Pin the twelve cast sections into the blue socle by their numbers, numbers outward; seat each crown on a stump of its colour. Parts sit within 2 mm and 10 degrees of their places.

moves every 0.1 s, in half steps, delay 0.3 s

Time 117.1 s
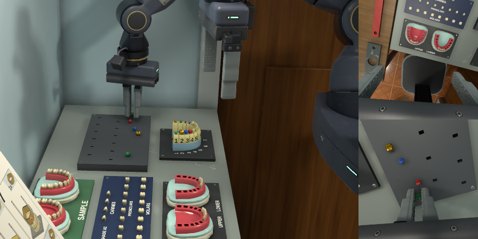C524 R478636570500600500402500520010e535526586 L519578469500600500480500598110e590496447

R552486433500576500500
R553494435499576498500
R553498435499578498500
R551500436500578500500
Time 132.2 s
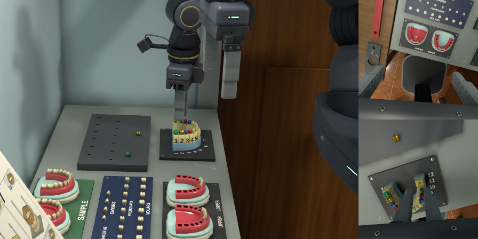C524 R504629552500600500520500598017e549507567 L519578469500600500480500598110e590496447

R420500414500520500500
R428510424500518500500
R440524437501514502500
R460534460499510503500
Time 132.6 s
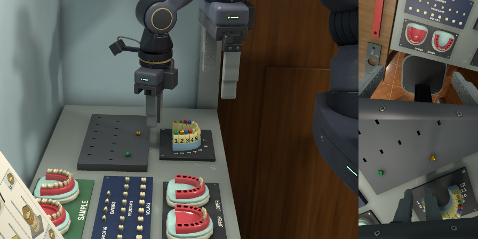C524 R489628537501600500532500595017e542512558 L519578469500600500480500598110e590496447

R481536479
R494526495
R500512500500500500500
R502502499
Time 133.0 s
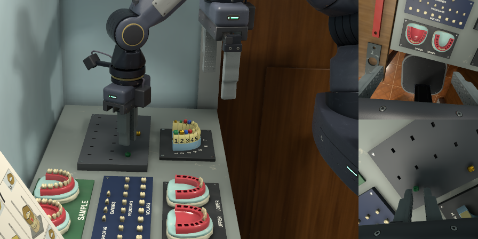C524 R478633525500600500541500591017e534522548 L519578468500600500480500598110e591496447

hold
hold
R503506501501502502500
R503512501501504502500
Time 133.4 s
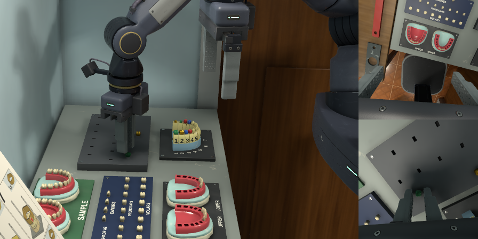C524 R478636525501600500542500591017e532525546 L519578469500600500480500598110e591496447

R503514501
R502510499
hold
R502500499
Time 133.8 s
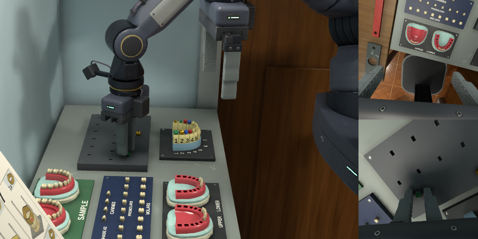C524 R478637525500600500543500590017e532525546 L519578469500600500480500598110e591496447

R502498499500500500497
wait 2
R503500501500500500496
hold
R503498501500500500497
hold
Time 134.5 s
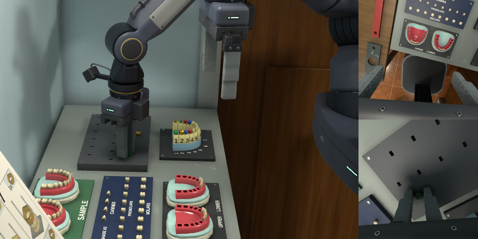C524 R478638525500600500543500590017e532526546 L519578469500600500480500598110e591496447

R500498500500500500497
hold
hold
R503496501
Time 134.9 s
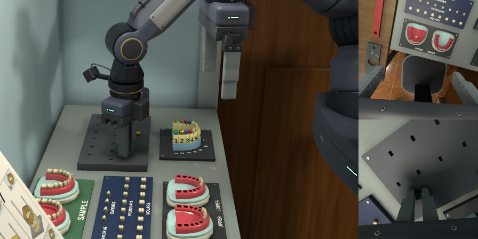C524 R478639525500600500543500590011e532526546 L519578469500600500480500598110e591496447

R503484501
R505468503
R514448512498494501500
R526434530498488501500
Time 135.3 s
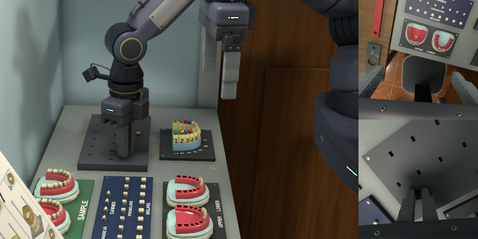C524 R478638525500600500543500590010e531526546 L519578469500600500480500598110e591496447

R546448553500480500500
R565468572502472499500
R576488583500468500500
R577496585500468500500
